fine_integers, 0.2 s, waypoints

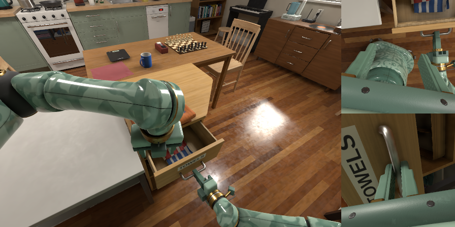R 430 -116 634, 84 41 -36, -32 -17 -93, 12. L 381 37 927, 13 7 -99, 15 -99 -5, 69. Base. Head 0 46. Camera 184 0 1285, 70 0 -72, 0 -100 0
42953,-11555,63445,-17163,10487,-7363,1165,38140,3701,92724,-30674,-2305,-2151,6869,0,0,0,3,7998

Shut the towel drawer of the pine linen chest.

45977,-10058,63492,-17070,10480,-7387,606,37318,5107,93382,-30650,-3558,-1937,7019,1,-2,0,10,7999
